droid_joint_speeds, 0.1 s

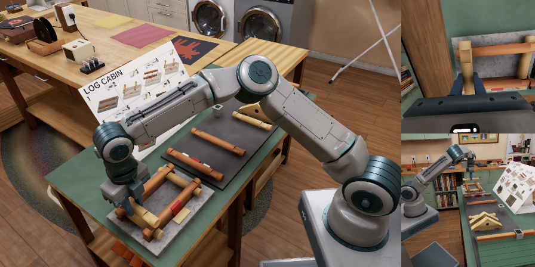R joints -141 -55 -111 79 -51 79 70, 647 -23 91, 0 0 -100, -64 -77 0, 23. Torso joints 454. Camera 457 456 721, 1 -77 -64, -100 4 -6

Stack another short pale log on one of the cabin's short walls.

[0.00, -0.04, -0.02, 0.03, -0.03, -0.05, 0.02, 1.00, -0.001]
